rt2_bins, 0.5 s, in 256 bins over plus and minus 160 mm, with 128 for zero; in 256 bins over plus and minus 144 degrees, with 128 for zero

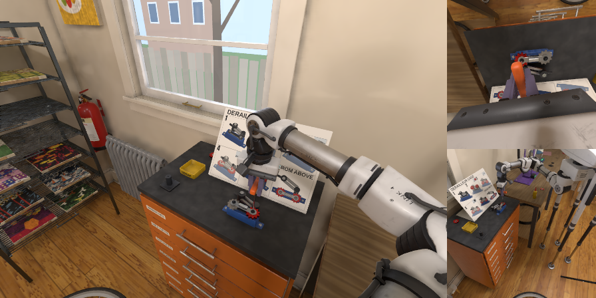R 692 -170 152, 1 0 -100, 53 85 0, 15. Base. Head -8 33. Camera 258 -12 594, 83 -12 -55, -14 -99 0

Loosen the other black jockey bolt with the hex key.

0 129 128 133 129 128 74 255 128 128 128 128 128
